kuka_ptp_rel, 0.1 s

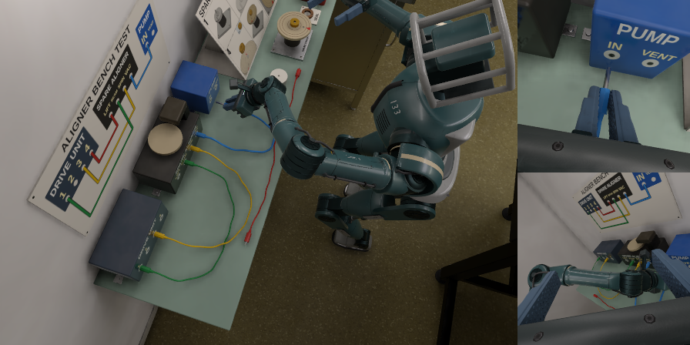R joints 79 31 -18 132 -108 83 59, 371 -64 398, 62 77 -13, 68 -62 -39, 110. L joints 117 19 -126 97 -114 53 90, 597 82 58, 67 1 -74, -1 -100 -2, 13. Torso joints 318. Base. Camera 312 725 1229, 10 -36 -93, -95 -30 2

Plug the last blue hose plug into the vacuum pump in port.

L: PTP_REL {A1 -0.10, A2 -0.19, A3 0.04, A4 -0.33, A5 0.11, A6 0.13, A7 0.06}
L: GRIP(0.0)
